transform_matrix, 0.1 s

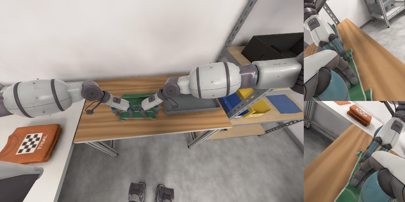R 508 65 824, 1 1 -100, -20 98 1, 42, tips 21 27 153, 30 89 154, 6 90 154. L 480 221 824, 1 0 -100, -19 98 0, 47, tips 21 -24 153, 30 -91 155, 6 -91 155. Camera 187 9 1433, 57 7 -82, 13 -99 0
right matrix: -0.979 -0.202 0.008 0.508 -0.202 0.979 0.010 0.065 -0.010 0.009 -1.000 0.824; gripper: 0.042; thumb: 0.021 0.027 0.153; index: 0.030 0.089 0.154; middle: 0.006 0.090 0.154
left matrix: -0.981 -0.192 0.007 0.480 -0.192 0.981 -0.001 0.221 -0.007 -0.003 -1.000 0.824; gripper: 0.047; thumb: 0.021 -0.024 0.153; index: 0.030 -0.091 0.155; middle: 0.006 -0.091 0.155

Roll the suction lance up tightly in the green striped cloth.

right matrix: -0.979 -0.202 0.008 0.508 -0.202 0.979 0.010 0.065 -0.010 0.008 -1.000 0.821
left matrix: -0.981 -0.192 0.008 0.481 -0.192 0.981 -0.001 0.218 -0.007 -0.003 -1.000 0.821; middle: 0.006 -0.092 0.155
